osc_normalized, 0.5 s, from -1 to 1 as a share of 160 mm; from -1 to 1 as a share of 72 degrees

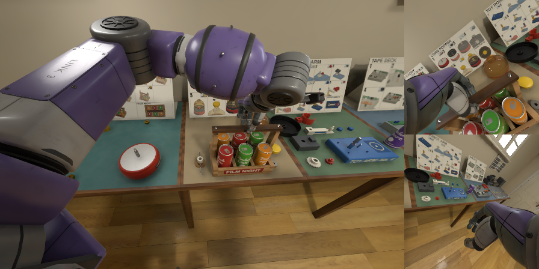R 408 -400 268, 0 0 -100, 94 -34 0, 22, tips 15 28 125, 23 65 125, 6 65 125, -10 40 66. L 546 73 191, 0 1 -100, -84 -54 -1, 19, tips 15 -28 124, 23 -63 125, 6 -63 125, -10 -42 56. Base. Head 29 44. Camera 174 40 482, 63 35 -69, 49 -87 0

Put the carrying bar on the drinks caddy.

[0.000, 0.000, 0.000, 0.000, 0.000, 0.000, 0.55, 0.000, 0.000, 0.000, 0.000, 0.000, 0.000, 0.000, 0.000, 0.000, 0.000, 0.000, 0.000, 0.000, 0.000, -0.035, 0.000, 0.000, 0.000, 0.48, -0.006, 0.106, 0.025, 0.006, -0.054, 0.013, 0.006, -0.062, 0.015, 0.000, 0.000, 0.000, 0.000, 0.000, 0.000, 0.000, 0.000]
